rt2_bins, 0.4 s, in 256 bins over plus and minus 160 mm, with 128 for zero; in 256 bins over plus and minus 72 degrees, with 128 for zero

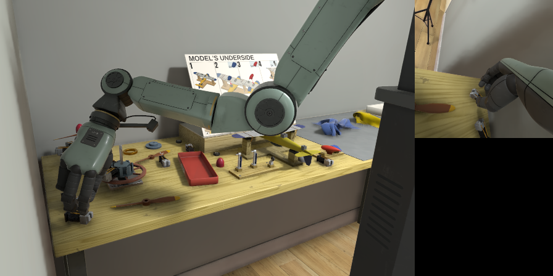R 226 553 853, 9 27 -96, -94 35 0, 27, tips 19 33 148, 31 79 150, 8 80 150, -14 48 80. Camera -414 446 1196, 92 -23 -31, -24 -97 2

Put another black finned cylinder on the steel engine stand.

0 128 131 112 127 128 128 195 128 128 128 128 128 128 128 128 128 128 128 128
